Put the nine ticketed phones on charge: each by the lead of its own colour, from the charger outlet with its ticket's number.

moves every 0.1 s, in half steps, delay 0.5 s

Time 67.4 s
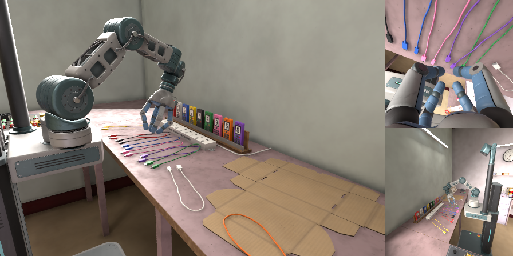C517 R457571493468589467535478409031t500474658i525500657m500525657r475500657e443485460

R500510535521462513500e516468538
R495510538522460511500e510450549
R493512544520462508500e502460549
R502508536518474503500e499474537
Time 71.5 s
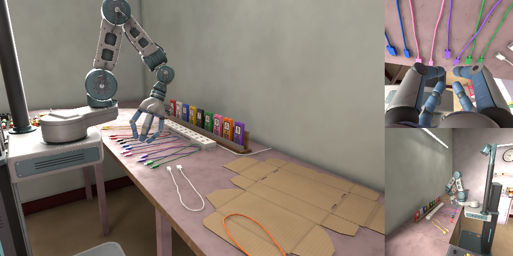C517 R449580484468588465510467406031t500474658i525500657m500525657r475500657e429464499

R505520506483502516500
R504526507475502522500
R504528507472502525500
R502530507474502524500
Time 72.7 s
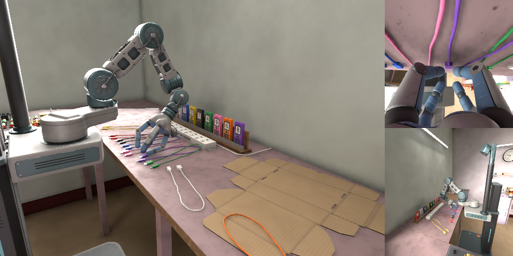C517 R449591486448565445520446418031t500474658i525500657m500525657r475500657e454484516

Ri504500502
Rt500496502
Rm500495500r505500500
Rt500497501i503500501
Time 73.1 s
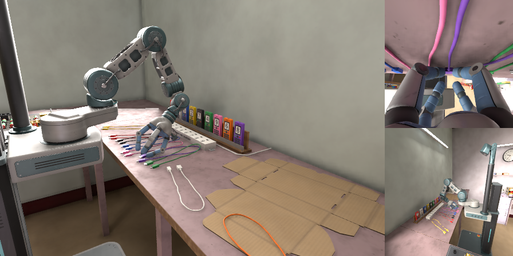C517 R449593486447564444521446418029t500477657i523500656m500525657r475500657e456487517

Rm500495500r505500500
Rt500499500i501500500m500499499r501500499
Rt500501500i498500500m500497498r503500498
hold
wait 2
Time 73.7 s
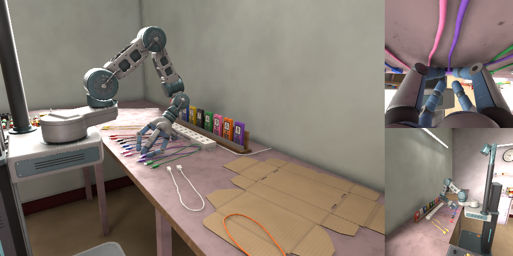C517 R449593486447564444521446418025t500477656i523500656m500521658r479500658e456487517

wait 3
R501500498
R501496498
R499486498501502498500
R497476495503506497500i497500499m500499500
R495474488506514493500
R494476479509520490500
R491478474510526486500t500502500r501500500
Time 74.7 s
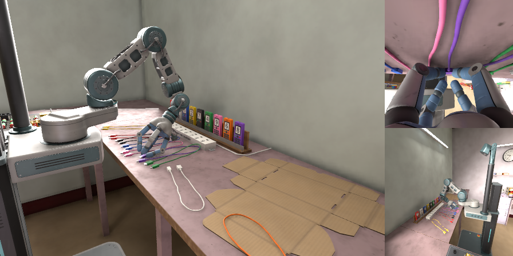C517 R449593486447564444521446418021t500478656i522500656m500518656r482500656e456487517

R491480474510528486500
R494486479507522490500
R496492486504514493500
R497496495503506497500
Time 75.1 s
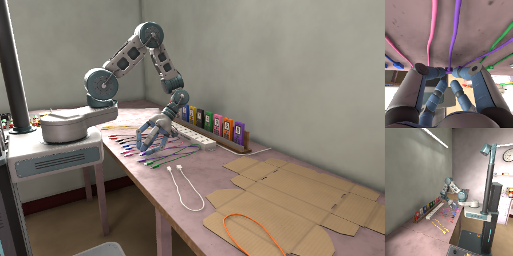C517 R448589485447567449515448416021t500477657i522500657m500518656r482500656e453482513

hold
R500500500500500500500
hold
R501502498
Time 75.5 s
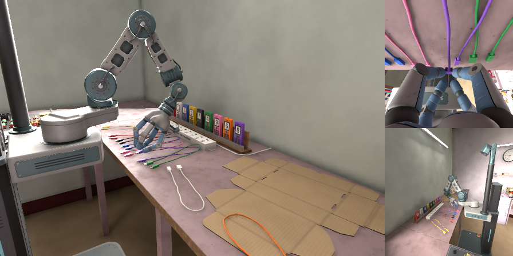C517 R447586480445575463495453412021t500477657i522500657m500517656r483500656e449474502

R504506493496502505500
R508514488492504512500
R512524483490506518500
R512530481489506522500
R508528486492506514500
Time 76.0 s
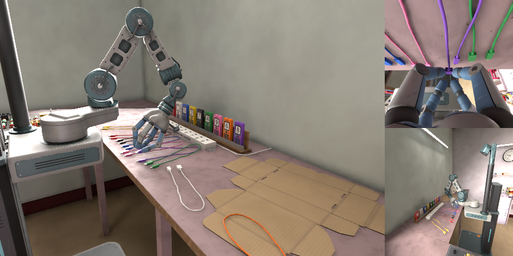C517 R446585479446577466492455411021t500477657i522500657m500517656r483500656e447473500

R504524493496502507500
R501516498
R501512498
R500510500501500498500
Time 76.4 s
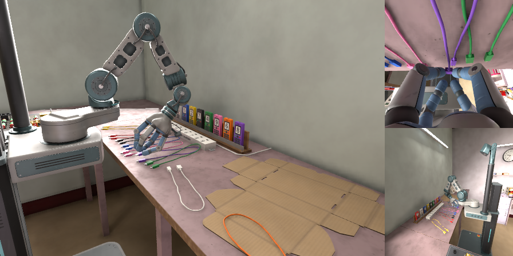C517 R447588477439571464493450414021t500477657i522500657m500517656r483500656e456478500

hold
R500508500t500503499i501499501m500499500r501500500
hold
hold
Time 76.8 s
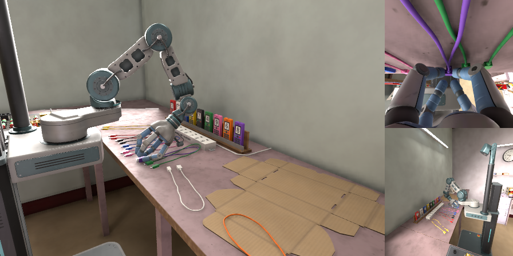C517 R448592475433564463495446416020t500478657i521500656m500517656r483500656e464486501

Rt500502499i501499501
Rt500501500
Rt500499500i501500500m500502500r498500500
Rt500497500i503500500m500503500r497500500
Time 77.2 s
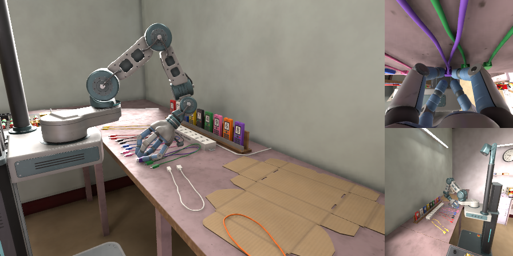C517 R448593475433565463494446416021t500477657i519500655m500517656r483500656e464486501

hold
Rt500499500
hold
Ri505500502
hold
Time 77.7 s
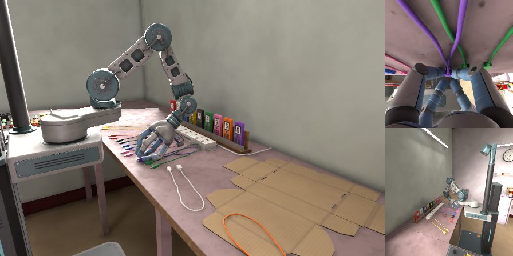C517 R448593475433565463494446416022t500476657i519500655m500517656r483500656e464485501

Ri506500502
Rt500499500i507500503
Rt500498501i510500505m500499502r501500502
Rt500499501i508500504
Ri507500503m500501501r499500501
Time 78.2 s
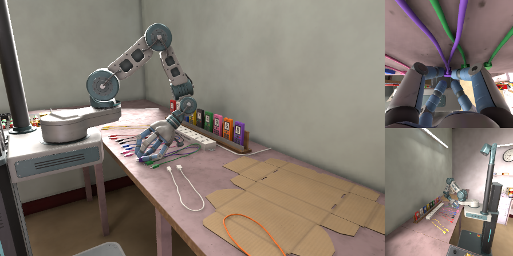C517 R448593475433565463494446416025t500475657i519500654m500519656r481500656e464486501

Rt500504498i500500501m500496497r503500497
Rt500508496i493500497m500490494r510500494
Rt500511495i489500495m500485492r515500492
Rr512500494
Ri492500496m500493496r507500496
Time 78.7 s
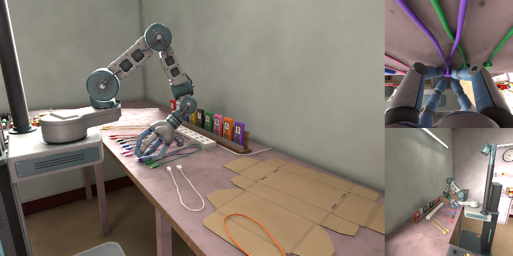C517 R448593475433565463494446416025t500475657i519500655m500519657r481500657e464486501

Rm500495497
hold
hold
Rt500518490i481500489m500484489r516500489
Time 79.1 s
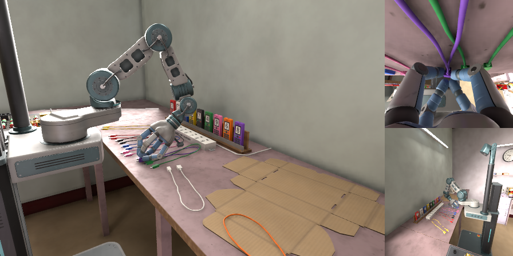C517 R448593475433565463494446416015t500476656i517500653m500511652r489500652e464486501

R500502500t500528483i468500477m500471477r529500477
R500494500502500499500t500530481i466500474m500469474r531500474
R500482500504500493500
R501464502506500487500t500526485i474500481m500476481r524500481
R504454507510498482500t500521489i482500488m500482487r518500487
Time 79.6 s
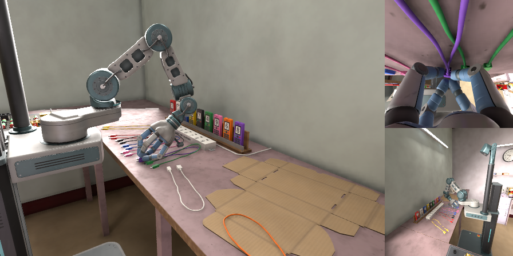C517 R448593475433565463494446416015t500476656i516500653m500510652r490500652e464486500

R514456515514498475500t500516493i490500495m500489494r510500494
R522462523517498472500t500514494i492500496m500491495r508500495
R531470530518498468500
R536474534518498468500
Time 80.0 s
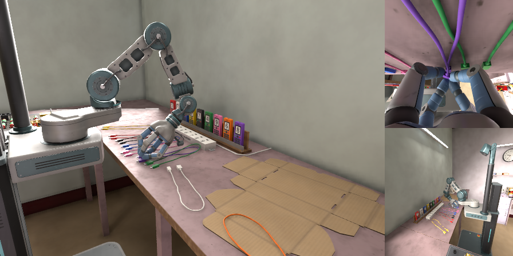C517 R449592475435567464493447415013t500476656i512500651m500508651r492500651e462483500

R537476536520498468500
R537476536521498467500
R538478534521498467500
R538478534521498467500
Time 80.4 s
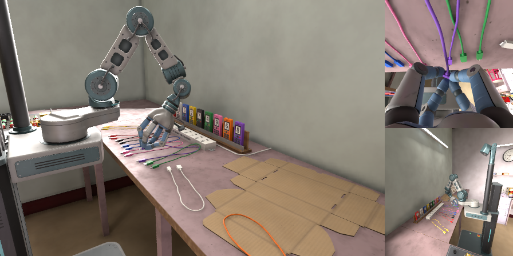C517 R452583478448580470486458411015t500475657i513500652m500510652r491500652e447471497

R538480534521498467500
R537484536521498467500
R539492537521500467500
R539500537520498468500t500517492i488500493m500488492r512500492e470498508
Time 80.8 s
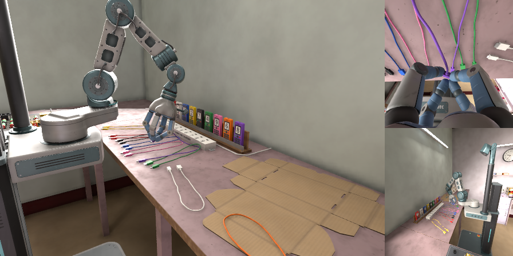C517 R460578486470594482479475405015t500475657i514500652m500510652r490500652e431465494

R539506537520498468500e479502513
R537510536521498467500t500520490i483500490m500484489r516500489e487502509
R540512535521498465500t500523488i479500487m500480486r520500486e497504503
R542514535521498467500t500526485i475500483m500476482r524500482e506508500
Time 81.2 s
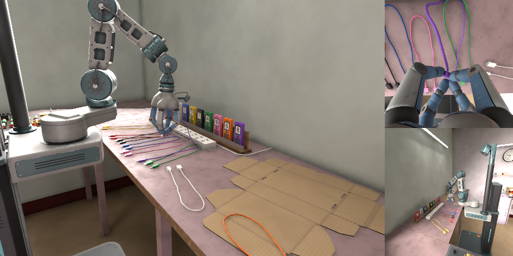C517 R469574494494600496477495403015t500475657i514500652m500510652r490500652e418462493

R539516537521498467500t500529483i472500479m500473478r527500478e513512498
R541516537522498467500t500531480i470500475m500470473r530500474e521516494
R540514535522496469500m500470474e531520488
R536514532519496470500i471500476
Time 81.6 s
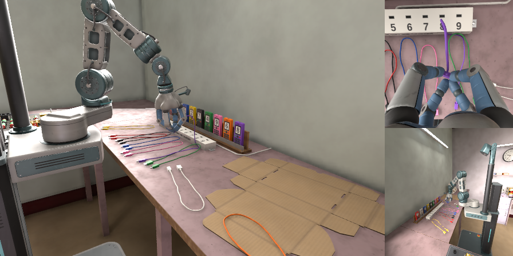C517 R478575503518598511479514403015t500475657i513500652m500509652r491500651e414462494

R529510523513498477500r529500475
R518506516509500484500e516520490
R508504507t500529482i474500480m500472477r527500478
Rt500524487i480500487m500479484r521500485
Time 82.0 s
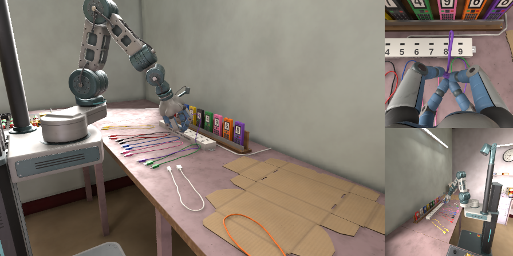C517 R487577511540588526486534407014t500475657i511500651m500509651r492500651e417464494

Rt500523487i481500487m500480485r520500485
Rt500518491i488500493m500487491r513500491
Rt500515493i493500496m500491495r508500495
hold
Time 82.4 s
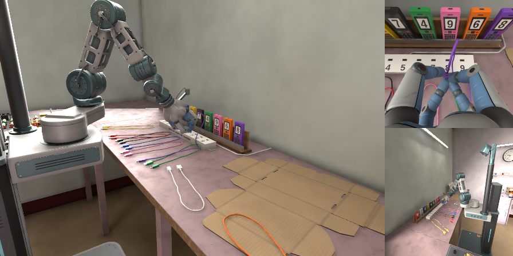C517 R494579516553577535494545411014t500475656i511500650m500509651r492500651e422468492

hold
hold
R509504505499494498500t500516492i489500494m500488492r511500493
R519508508495486494500t500517492i488500494m500487492r512500493
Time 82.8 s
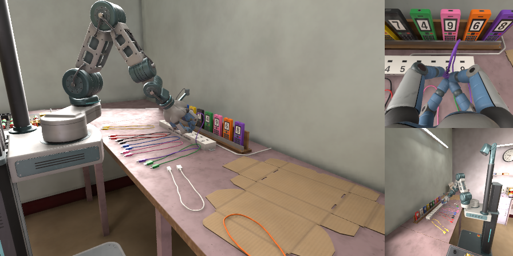C517 R494579517554576536495546411015t500475657i511500651m500509651r492500651e422469491

R528512511492476493500i488500493r513500492
R536514513490468491500
R538516513488468490500t500519490i485500491m500484489r515500490
R536516513490470491500t500523488i480500487m500479485r520500486
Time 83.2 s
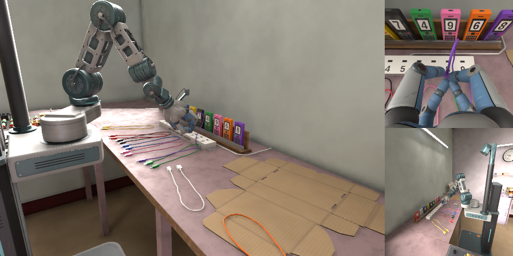C517 R494579517554576536495545411016t500475657i513500651m500510652r491500651e422469491

R524516511494480492500t500527485i476500483m500475481r524500481
R511516503497490495500t500530482i472500479m500471476r528500477
R504516501t500526486i478500485m500476482r523500483
R502514501t500521490i486500491m500483489r515500490
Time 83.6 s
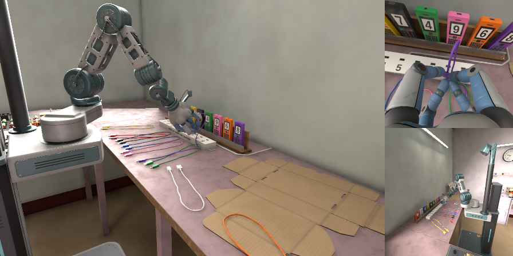C517 R499582519552576540511540409016t500475657i512500651m500510652r491500651e429472490

R500512500t500520491i487500493m500484490r514500491
R498510499t500524487i482500488m500479485r519500486
R498512499t500527485i477500484m500474481r524500482
Rt500531482i472500479m500470476r528500477
